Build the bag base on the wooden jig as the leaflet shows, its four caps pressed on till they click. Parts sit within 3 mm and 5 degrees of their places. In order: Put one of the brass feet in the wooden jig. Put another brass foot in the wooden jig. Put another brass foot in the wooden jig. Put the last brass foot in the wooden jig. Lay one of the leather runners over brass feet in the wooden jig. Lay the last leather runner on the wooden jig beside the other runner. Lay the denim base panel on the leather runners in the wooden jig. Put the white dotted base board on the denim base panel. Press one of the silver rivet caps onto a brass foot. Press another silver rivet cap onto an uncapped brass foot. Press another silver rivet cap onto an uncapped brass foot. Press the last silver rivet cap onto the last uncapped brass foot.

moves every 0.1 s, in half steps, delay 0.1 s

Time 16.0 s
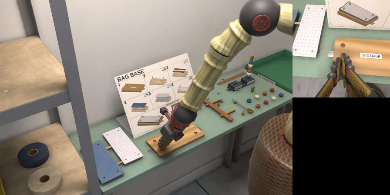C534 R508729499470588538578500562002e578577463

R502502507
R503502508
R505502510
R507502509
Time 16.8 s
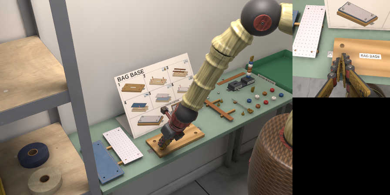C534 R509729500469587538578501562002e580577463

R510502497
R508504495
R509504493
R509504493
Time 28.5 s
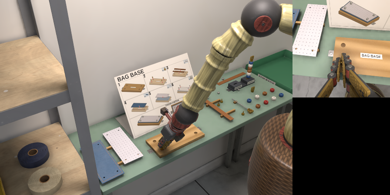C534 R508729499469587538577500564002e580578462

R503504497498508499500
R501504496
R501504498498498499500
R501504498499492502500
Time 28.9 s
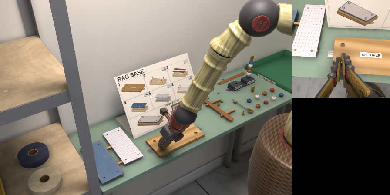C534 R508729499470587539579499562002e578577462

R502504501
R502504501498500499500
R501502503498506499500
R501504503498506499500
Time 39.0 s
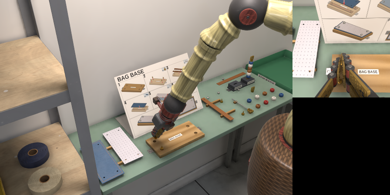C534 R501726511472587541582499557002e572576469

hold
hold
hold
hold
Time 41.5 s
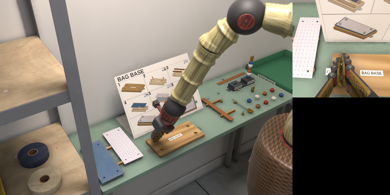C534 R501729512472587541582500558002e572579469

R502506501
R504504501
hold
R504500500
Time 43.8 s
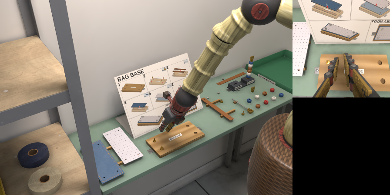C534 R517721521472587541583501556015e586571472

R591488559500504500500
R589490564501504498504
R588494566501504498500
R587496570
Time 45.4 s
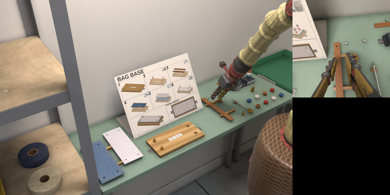C534 R584722580475587542587501549025e621580488

R548516548
R529518526503502499500
R512508507
R501498496
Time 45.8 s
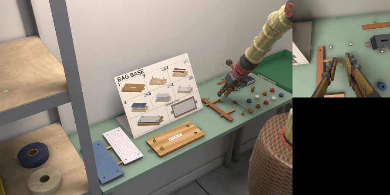C534 R593726590476587543588501548025e625585495

hold
hold
hold
hold
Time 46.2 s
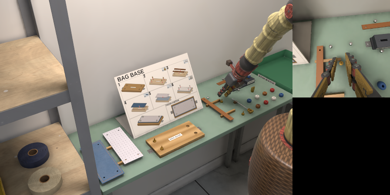C534 R593726590476587543588500548025e625585495

R497496497
hold
hold
hold
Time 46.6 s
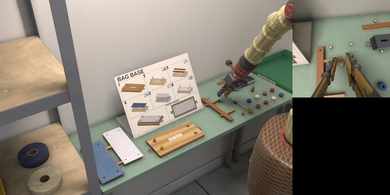C534 R593726589476587543588500548025e624585495

R501498498
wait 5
R501496496
hold
R501496496
R500496496
hold
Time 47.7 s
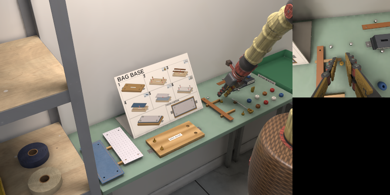C534 R593726589476587543588500548025e624585495

R501498496500500500489
R501510496
R501524496
R501532496
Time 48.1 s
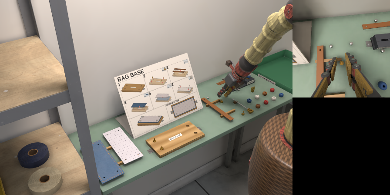C534 R593728589476587543588500548025e624587495

R501528498
R501516496
hold
hold
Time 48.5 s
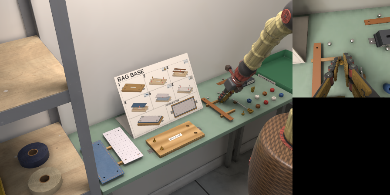C534 R593733589476587543588500548014e624590497

R501496496502500501486
hold
R501496498500500500500
hold
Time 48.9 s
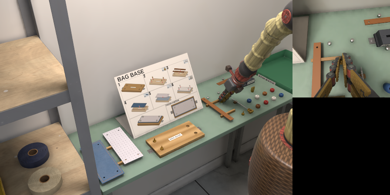C534 R593733589476587544588500548004e624590497

hold
hold
hold
hold
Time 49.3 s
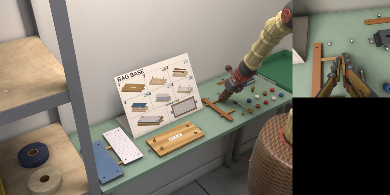C534 R593733589476587544588500548002e624589498

hold
hold
R498474495
R494452487
R476448463500502500500
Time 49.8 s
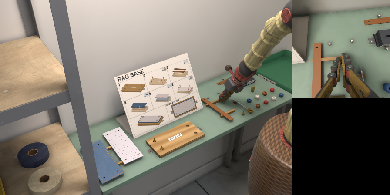C534 R592730589476587544588500548002e624585496

R459462435500504500500
R448474418500506500500
R444480412500506500500
R444484412498506499500
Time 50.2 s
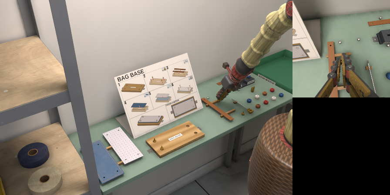C534 R584723575478586545589500545002e621579484

R443486414497506501500
R443490414497504501500
R444494412497504501500
R444498412500506500500
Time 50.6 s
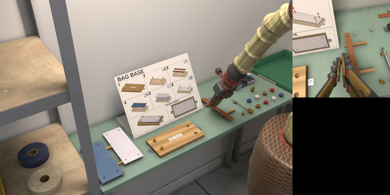C534 R571720557480587546591500541002e618575475

R444500412500506500500
R444502412497504501500
R444504416497504501500
R446506417499504502500
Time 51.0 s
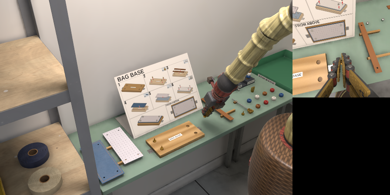C534 R559721539482587547593500537002e614574468

R448508422499504502500
R462518443499504502500
R479528466
R494522487
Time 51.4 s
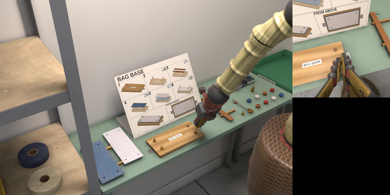C534 R549724524483586548594499534002e609577465

R501506498
hold
hold
hold
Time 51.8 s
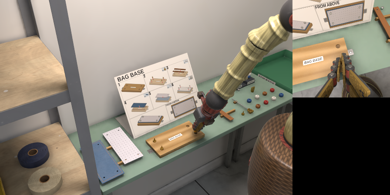C534 R549726523483587547594500534002e609577465

hold
R501498503
R502498505
hold
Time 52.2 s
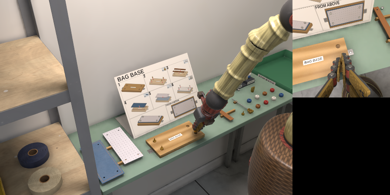C534 R549727523483587547594500534002e608578466

hold
hold
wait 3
R502500501
R504504500
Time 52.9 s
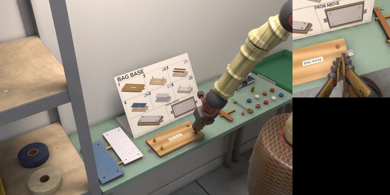C534 R549727524483587547594500534002e608578466

R504508500498500499500
R504508500
R502506501
R502506501
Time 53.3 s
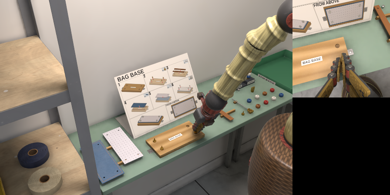C534 R549729524483587546594500534002e607579467

R502506501
hold
hold
hold
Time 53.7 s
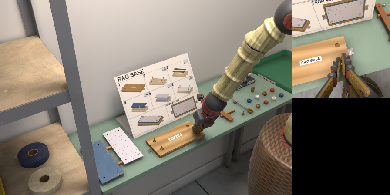C534 R549730524483587546594500534002e606579467

R504498500500500500510
R504498500500500500509
hold
R502496501
R502496501
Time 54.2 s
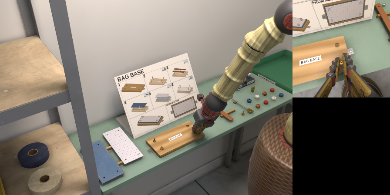C534 R549730524483587546594500534015e606579467

hold
R507486503500502500500
R512464507
R531454519499510502500
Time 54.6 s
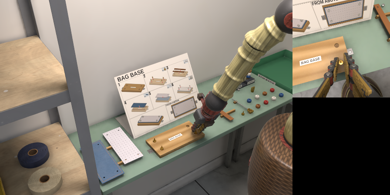C534 R550727524484587546594500533015e607576467

R564464535500520500503
R586478548500528500500
R594484556500530500500
R596486556500532500505
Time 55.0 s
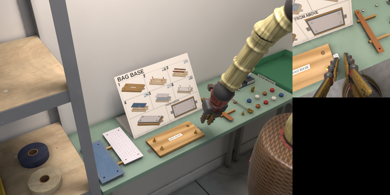C534 R565721533491587548599501516015e613571468

R597490554499532497500
R597492554499532497506
R597496554501532498500
R597498554501532498500
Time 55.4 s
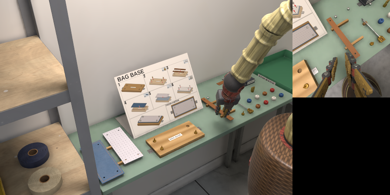C534 R583720543501588548600501497022e616569471

R598502552501532498500
R597504554501532498503
R595506554501532498500
R582512544501526498500
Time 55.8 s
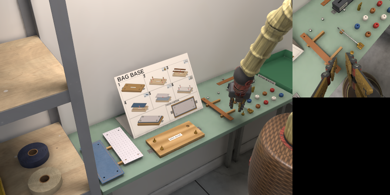C534 R605722556513588545596500472025e620570479

R559520531501520498500
R534520517501512498500
R515510506
hold
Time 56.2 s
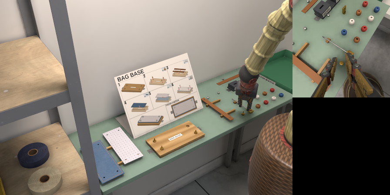C534 R614726561518588543593500463025e621573484

hold
hold
hold
hold
R499498497
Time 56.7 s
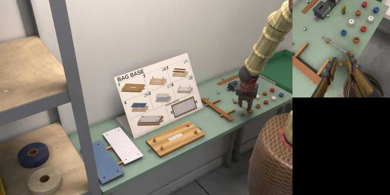C534 R614725561518588544593500463025e621573484

hold
hold
hold
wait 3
R501512496502500501489
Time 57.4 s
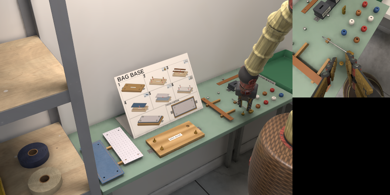C534 R614725561518588544593500463025e621573484

R501526496e494522515
R501532496e491522524
R501528498e490516526
R501518498
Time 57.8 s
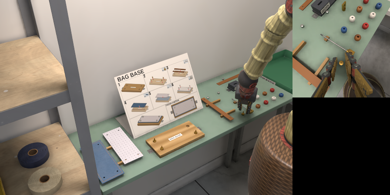C534 R614731561518588544593500463020e620577486

hold
hold
R501496496499500502486
hold
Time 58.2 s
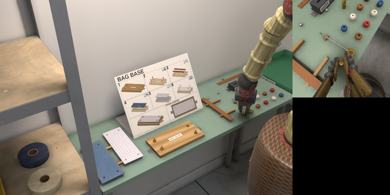C534 R614733561517588544593500463011e619578488

hold
hold
hold
hold
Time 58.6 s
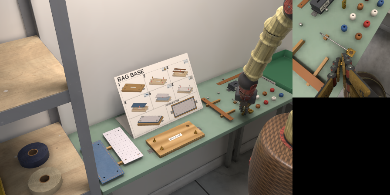C534 R613733561517588544593501463003e619578488

hold
hold
hold
hold
R500474496
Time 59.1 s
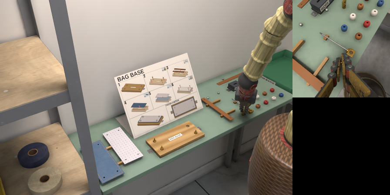C534 R613733561517588544593501463002e619578488

R491454495500498500500
R464450488500490500500
R434462477500482500500
R413472471501476498500
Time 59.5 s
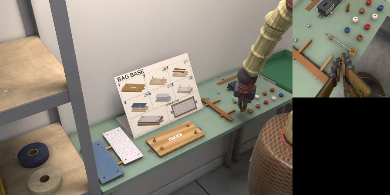C534 R606724558514588545595500469002e618571485

R407478469500474500500
R405484468499472502500
R404486470499472502500
R405488468499472502500
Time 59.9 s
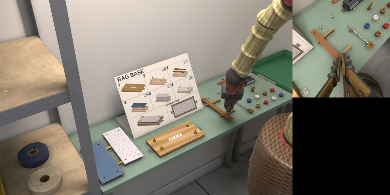C534 R586721552506588548599500488002e612568481

R405492468499472502500
R403496467499472502500
R403500467499472502500
R403500469499472502500
